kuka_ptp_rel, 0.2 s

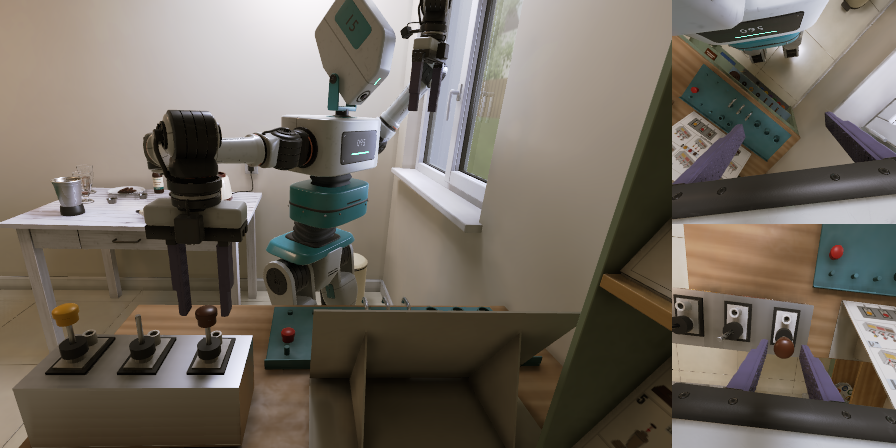R joints 78 98 -66 78 89 -102 33, 297 -667 233, 0 0 -100, 79 61 0, 51. L joints 144 13 -88 73 -40 115 -107, 320 40 546, 0 0 -100, 0 100 0, 128. Torso joints 392. Base. Camera 720 -933 539, -54 78 -33, 81 59 5

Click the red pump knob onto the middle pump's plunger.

R: PTP_REL {A1 0.89, A2 1.08, A3 2.14, A4 4.54, A5 0.75, A6 -3.11, A7 3.10}
